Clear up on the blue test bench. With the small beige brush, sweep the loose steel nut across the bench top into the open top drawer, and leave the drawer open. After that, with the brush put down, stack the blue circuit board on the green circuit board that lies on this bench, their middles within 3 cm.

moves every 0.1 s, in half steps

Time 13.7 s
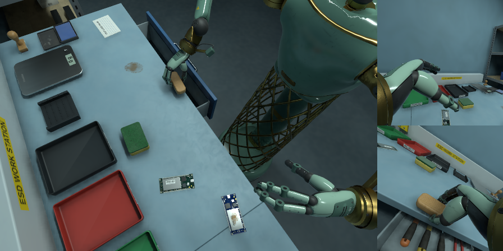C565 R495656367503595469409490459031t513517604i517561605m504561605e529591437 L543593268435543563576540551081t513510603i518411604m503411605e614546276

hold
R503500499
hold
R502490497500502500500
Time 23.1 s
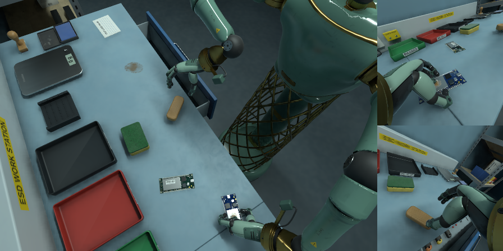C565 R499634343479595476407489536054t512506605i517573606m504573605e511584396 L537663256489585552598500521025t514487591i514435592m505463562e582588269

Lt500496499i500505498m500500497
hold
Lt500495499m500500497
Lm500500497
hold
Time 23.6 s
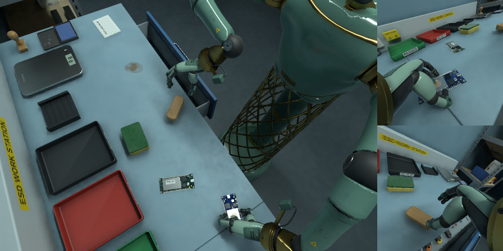C565 R499634343479595476407489536054t512506605i517573606m504573605e511584396 L537663256489585552598500521025t514487591i513435591m505463559e582588269

Lm500500497
L503490502
L502478504
L492464509498492499500t500497499i501504499m500500498
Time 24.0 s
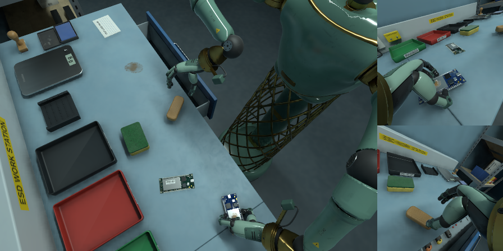C565 R499634343479595476407489536054t512506605i517573606m504573605e511584396 L537661256489585552598500521025t514487591i513435591m505463556e582585269

L480458515495480497500t499498500i500503500m500499499
L466468523491466496500m500500501
L454484529489456495500
L449492533490450493500t500497499i500504499
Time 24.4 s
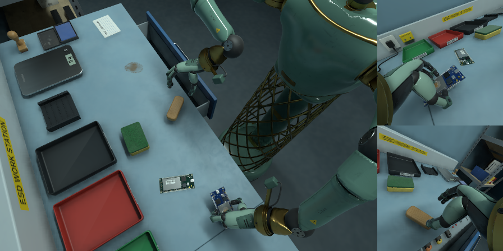C565 R499634343479595476407489536054t512506605i517573606m504573605e511584396 L528655261478588541588499548025t513487591i513435592m505463556e579573274

L449498533492448494500t501496499i501504499
L451500534493448496500m500500499
L450500532496446499500t501495499i501505498m500499498
L448498530495444504500m500500498
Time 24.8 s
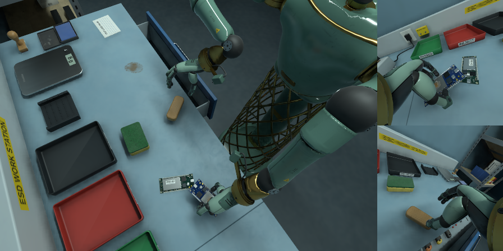C565 R499634343479595476407489536054t512506605i517573606m504573605e511584396 L516655267468591526562499579025t514487591i514435592m505463555e568569289

L451498530497448505500m500499498
L460498524500458507500e470528576
L470498516500468507500e485524540
L475498512500474507500e492520516
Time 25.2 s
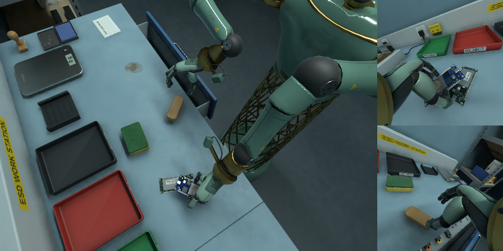C565 R498634344479595476407489536054t512506605i517573606m504573605e511584396 L508655271459590515539502592026t514487591i514435591m505462553e561573307

L478498512500476507500e496516507
L477500513502474508500e495520504
L474502517503470509500e494526501
L473502518504468508500e494532498
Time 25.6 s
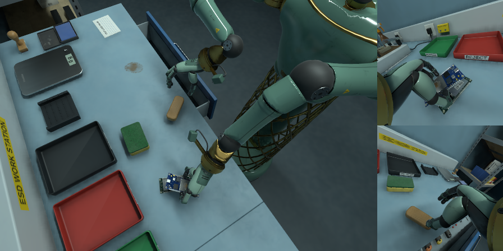C565 R499634343479595476407489536054t512506605i517573606m504573605e511584396 L501655274451587507519502598026t514487591i514435591m505462553e560576308

L476510518503470507500e496542492
L483520515503474507500e497552483
L492526509504482505500
L500524500
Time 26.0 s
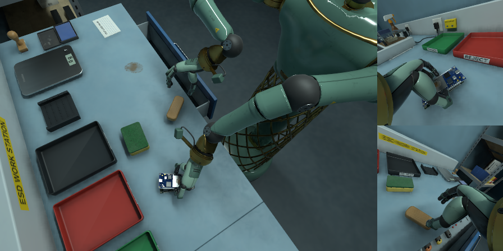C565 R498634344479595476407489536054t512506605i517573606m504573605e511584396 L495658277447585500500500600026t514487591i514435591m505462553e560585306

L506516499t500496499i500505499
L507506500t500497499i500503499
Lm500501502
Lm500501503
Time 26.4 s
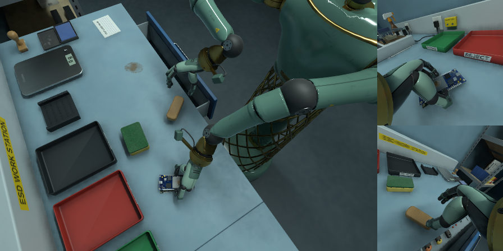C565 R499634344479595476407489536054t512506605i517573606m504573605e511584396 L495661277447585500500500600026t514487591i513435591m505462554e560587306

L506498502500498500500
hold
hold
Lt500499500i500502500
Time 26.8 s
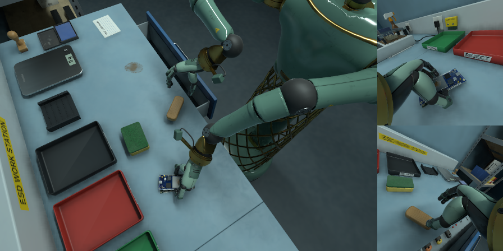C565 R498634344479595476407489536054t512506605i517573606m504573605e511584396 L495661277447585499499500600025t514487591i513435591m505463556e560587306

Lt499500500i500501500
Lt500502500i500498500
Lt499503500i500497500
Lt500505501i499495501
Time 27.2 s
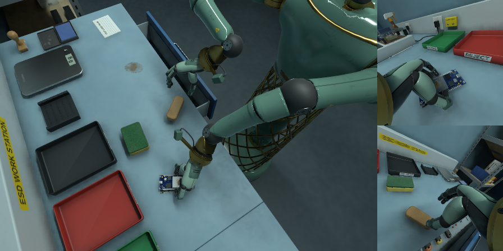C565 R498634344479595476407489536054t512506605i517573606m504573605e511584396 L495661277447585499499500600028t513489591i513433591m505463556e560587306

Lm500500503
Lm500500504
Lm500500505
L508490498t500501501i500498501e501498491
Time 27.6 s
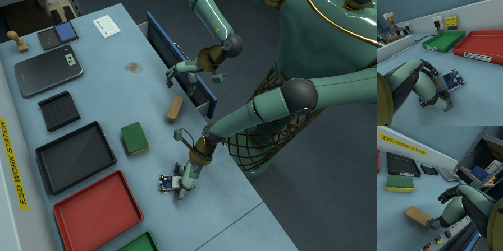C565 R498634344479595476407489536054t512506605i517573606m504573605e511584396 L495661277447585499499500600033t513492592i512430592m505463560e560587306

Re499500502 L512474501m500500502e504480483
L521458504t499505506i500495506m500500501e505458482
L535446509t499504505e511438481
L550440515t499505506i500494508e518428476
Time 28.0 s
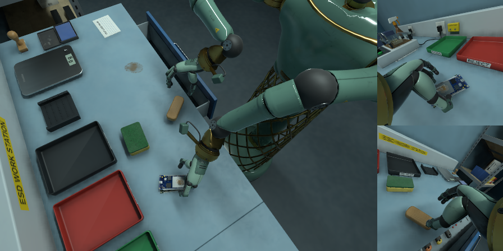C565 R498634344479595476407489536054t512506605i517573606m504573605e511584396 L499652278447585499499500600039t513496596i512425597m505463562e561577303

L563442518t500506507i500495508e527430470
L566444520t500506506i500495506e532436471
L563448521t503510505i501495503
L552460516t501506502i501495500
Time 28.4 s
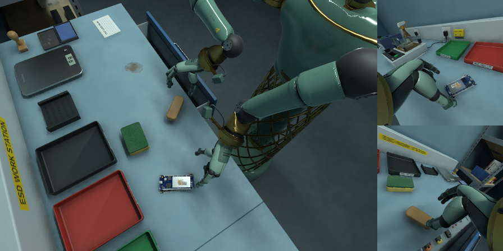C565 R499634343479595476407489536054t512506605i517573606m504573605e511584396 L513639283446584499499500600053t514506604i512417605m505463562e568560299

L539472510t500507500i501493499
L526484505i500495499
L512494501
hold
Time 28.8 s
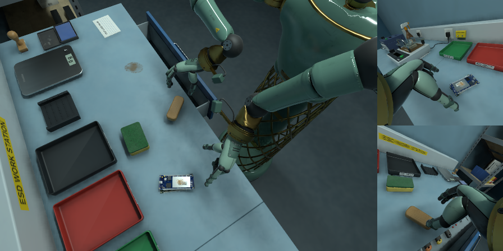C565 R498634344479595476407489536054t512506605i517573606m504573605e511584396 L517636284447585499499500600060t513510603i513411604m505463562e571555299

hold
hold
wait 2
L507500497
hold
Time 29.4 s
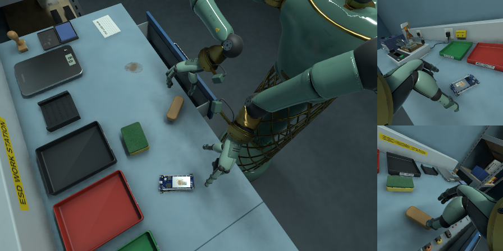C565 R499634344479595476407489536054t512506605i517573606m504573605e511584396 L517636284447585499499500600061t513510603i513411604m505463562e571555299

hold
hold
hold
hold
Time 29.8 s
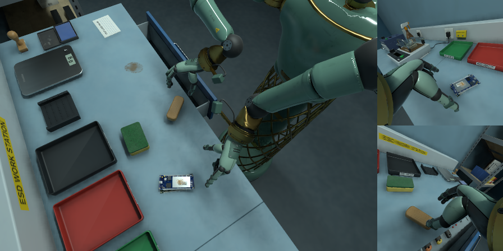C565 R498634344479595476407489536054t512506605i517573606m504573605e511584396 L517636284447585499499500600061t513510603i513411604m505463562e571555299

hold
hold
hold
hold
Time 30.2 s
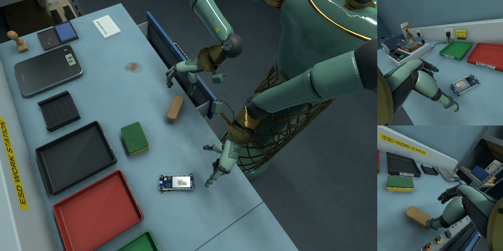C565 R498634344479595476407489536054t512506605i517573606m504573605e511584396 L517636284447585499499500600061t513510603i513411604m505463562e571555299

done
